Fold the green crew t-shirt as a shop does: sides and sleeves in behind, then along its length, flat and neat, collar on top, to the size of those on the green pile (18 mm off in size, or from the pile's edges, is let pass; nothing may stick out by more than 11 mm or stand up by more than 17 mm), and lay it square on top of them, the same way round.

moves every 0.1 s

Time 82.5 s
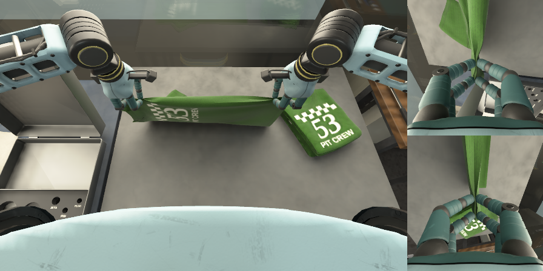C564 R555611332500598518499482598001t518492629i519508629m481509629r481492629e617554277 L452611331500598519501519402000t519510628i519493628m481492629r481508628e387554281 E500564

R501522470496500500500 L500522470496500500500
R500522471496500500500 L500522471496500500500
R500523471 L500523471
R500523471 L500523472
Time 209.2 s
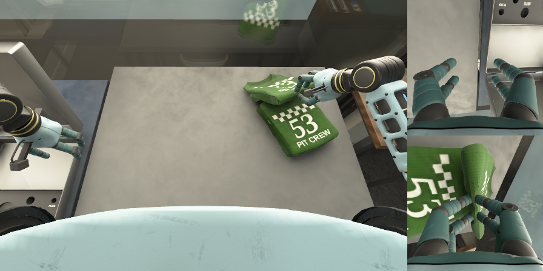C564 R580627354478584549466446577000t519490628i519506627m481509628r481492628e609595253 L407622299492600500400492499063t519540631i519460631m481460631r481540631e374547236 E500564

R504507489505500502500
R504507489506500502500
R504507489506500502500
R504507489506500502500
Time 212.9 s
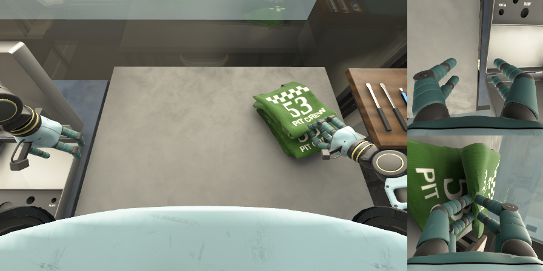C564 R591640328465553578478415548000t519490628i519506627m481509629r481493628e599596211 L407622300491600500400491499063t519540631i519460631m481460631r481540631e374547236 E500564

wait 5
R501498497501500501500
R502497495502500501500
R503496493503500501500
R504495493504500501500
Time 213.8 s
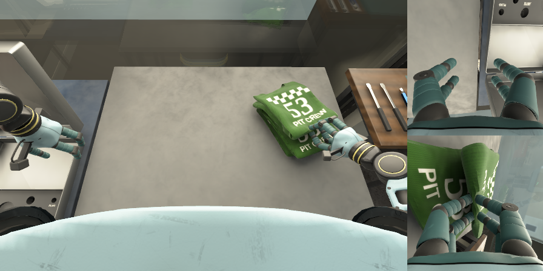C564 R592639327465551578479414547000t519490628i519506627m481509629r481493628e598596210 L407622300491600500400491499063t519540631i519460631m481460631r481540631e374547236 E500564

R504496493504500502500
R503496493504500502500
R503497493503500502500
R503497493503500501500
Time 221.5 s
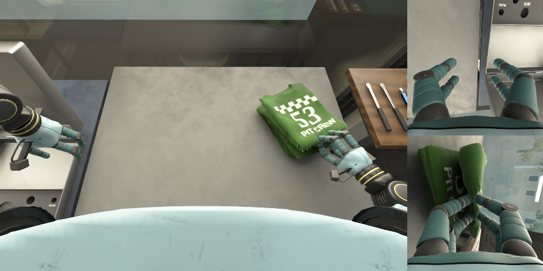C564 R596639318461529587488404526000t519491628i519506627m481510629r481493628e583602205 L407622300492600500400492499063t519540631i519460631m481460631r481540631e374547236 E500564

R504502496504500502500
R505502496504500502500
R504502496504500502500
R504502496504500502500
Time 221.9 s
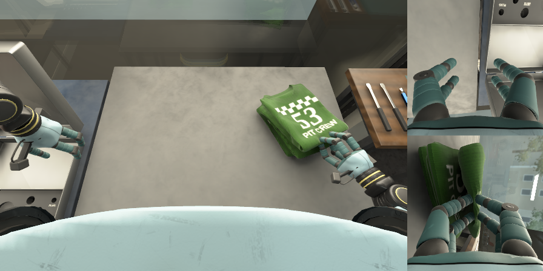C564 R597639317460524589490403522000t519491628i519506627m481510629r481493628e581603206 L407622300492600500400492499063t519540631i519460631m481460631r481540631e374547236 E500564

R504503496504500502500r500535472
R504503496504500502500
R503503496504500501500
R502503497504500501500
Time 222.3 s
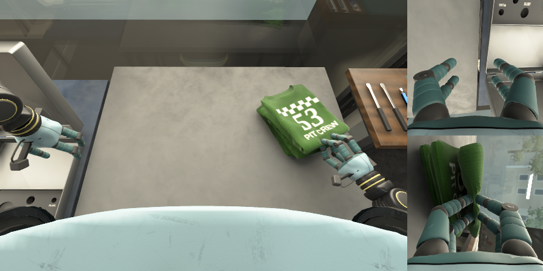C564 R598640315460520589492402518000t519491628i519506627m481510629r481493628e579605207 L407622300492600500400492499063t519540631i519460631m481460631r481540631e374547236 E500564

R502503497503500501500
R502503497503500502500
R502504497503500502500
R502504497
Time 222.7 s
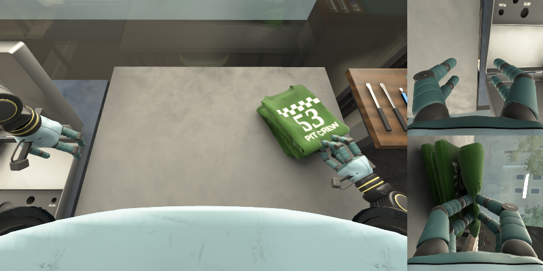C564 R599641315460516590494401515000t519491628i519506627m481510629r481493628e578606208 L407622300492600500400492499063t519540631i519460631m481460631r481540631e374547236 E500564

R502504497503500501500
R502504497
R501504497503500501500
R501505497
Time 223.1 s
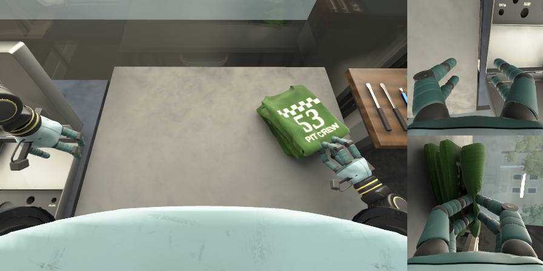C564 R599643314459513590495401512000t519491628i519506627m481510629r481493628e577607209 L407622300492600500400492499063t519540631i519460631m481460631r481540631e374547236 E500564

R501505498502500501500
R501505498502500501500
R501505498503500501500
R501505498503500501500
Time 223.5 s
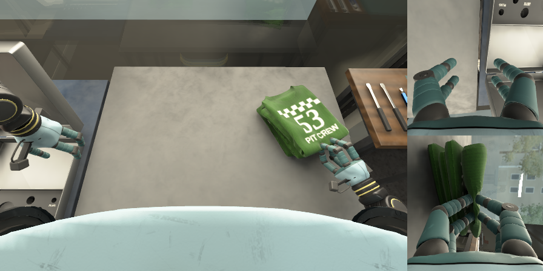C564 R599644314459510591496401510000t519491628i519506627m481510629r481494628e576607211 L407622300492600500400492499063t519540631i519460631m481460631r481540631e374547236 E500564

hold
R501502499
hold
hold
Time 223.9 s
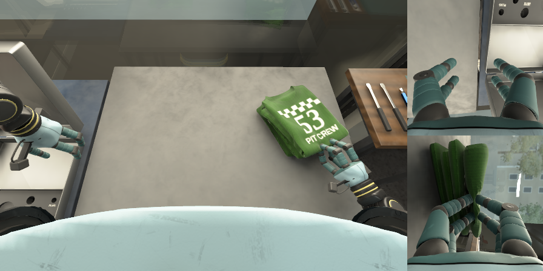C564 R600645313459509591497400508000t519491628i519506627m481510629r481494628e576608212 L407622300492600500400492499063t519540631i519460631m481460631r481540631e374547236 E500564

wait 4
R500501500
hold
hold
R501500500
hold
hold
Rt500523487i500467475m500462471r500533474
R500499500t500515493i500477486m500473483r500523486
R500498500t500501500i500498499m500493497r500503499
R500498499t500491503i500511503m500508501r500489503
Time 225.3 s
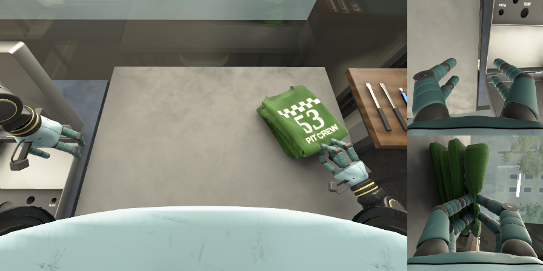C564 R600645314459509591497400508000t519490628i519507628m481510629r481493628e576608212 L407622300492600500400492499063t519540631i519460631m481460631r481540631e374547237 E500564

R500498499t499490503i500513504m500509502r500487503
R500498499t499488503i500515504m500511502r500486503
R500499500t499489503i500507502m500506501
R501499500t500488502i500503500m500504500r500490501
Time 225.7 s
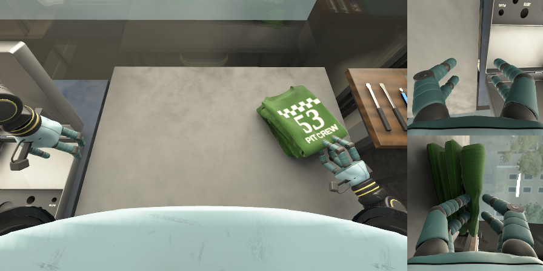C564 R600644314459508591497400508021t518483630i519521632m481520631r481482631e576608212 L407622300492600500400492499063t519540631i519460631m481460631r481540631e374547237 E500564

R501500500t500489502m500501500r500491501
R501500500t500488502i500502500m500502500r500490501
Rt500489501
R500501499t500489501i500502500m500502500r500492501
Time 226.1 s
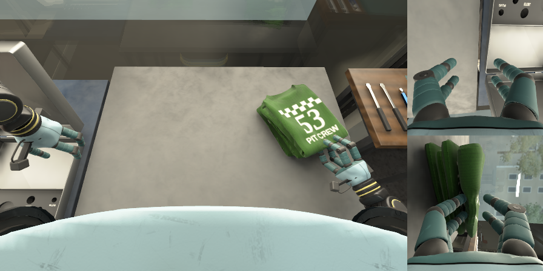C564 R600643314459508591497400508028t518478631i519522631m481522631r481476631e576608211 L407622300492600500400492499063t519540631i519460631m481460631r481540631e374547237 E500564

hold
R501502498t501490500i500502499m500502500r500493500
R501502498
R502502497t500491500i500502500m500502500
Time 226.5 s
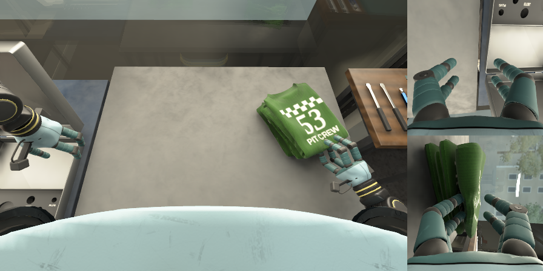C564 R600643313459508591497400508034t519473631i519524631m481524631r481473631e576608211 L407622300492600500400492499063t519540631i519460631m481460631r481540631e374547237 E500564

R502502496t500492501
R503502495t499500500i500496499m500495499r500503499
R503502494t500506499i500490498m500489497r500510498
R503502494t500508499i500488497m500487497r500513498e503497496
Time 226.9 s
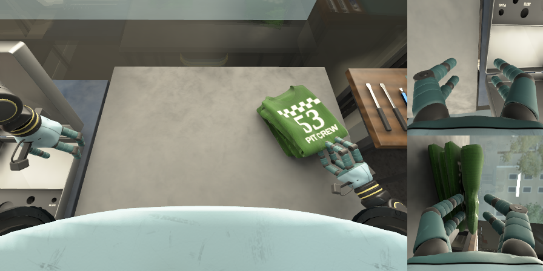C564 R601643312459509591497400508031t518474630i519521630m481521630r481474630e576607210 L407622300492600500400492499063t519540631i519460631m481460631r481540631e374547237 E500564

R503501494t500505500i500495499m500494499r500508499
R503500494t500497501i500506501m500507501r500497501
R502500494t500493501i500513502m500514502r500490502
R502500494r500491502
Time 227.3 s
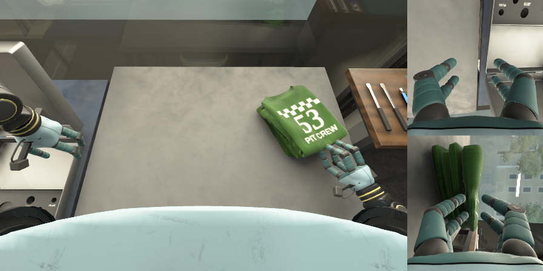C564 R601644310459509591497400508030t519475631i519521630m481521630r481477630e577606209 L407622300492600500400492499063t519540631i519460631m481460631r481540631e374547236 E500564

R502500494t500495500i500509501m500510501r500493501
R503500494t500496500i500507500m500507500r500494500
R503500494
R503500495t500497500i500504500m500504500r500496500
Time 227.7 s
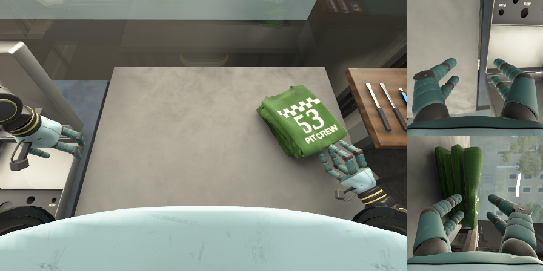C564 R602644308459509591497400508045t518469631i519531631m481531631r481469631e577606208 L407622300492600500400492499063t519540631i519460631m481460631r481540631e374547236 E500564

R503501495
R503501494t500497500i500503500m500503500r500497500
R503501494
R502501494t500498500
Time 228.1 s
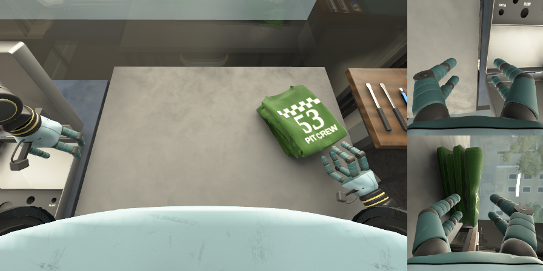C564 R603644306459509591497400508051t518466631i519534631m481534631r481466631e577606208 L407622300492600500400492499063t519540631i519460631m481460631r481540631e374547236 E500564

hold
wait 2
R501500499
hold
hold
